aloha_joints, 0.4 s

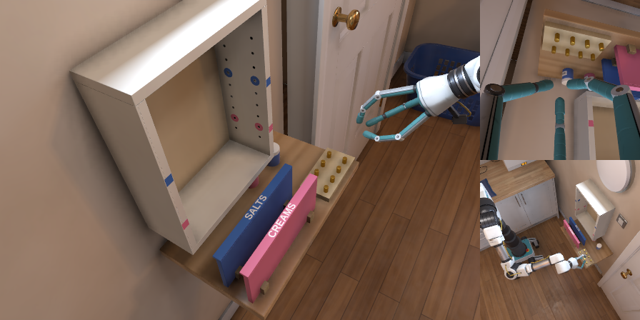R joints -8 43 25 102 63 -65 -89, 547 -574 171, 70 17 -69, 8 95 31, 24, tips 0 -18 199, 16 9 200, -16 9 200. Torso joints 434. Base. Camera 326 82 759, 49 -49 -72, -77 -62 -10
[-0.144, 0.757, 0.439, 1.785, 1.106, -1.134, -1.554, 0.14, 0.000, -0.018, 0.199, 0.016, 0.009, 0.200, -0.016, 0.009, 0.200, 0.434, 0.000, 0.000, 0.000]

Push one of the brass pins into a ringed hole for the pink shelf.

[-0.121, 0.748, 0.489, 1.744, 1.133, -1.299, -1.606, 0.14, 0.000, -0.018, 0.200, 0.016, 0.009, 0.200, -0.016, 0.009, 0.200, 0.434, 0.000, 0.000, 0.000]
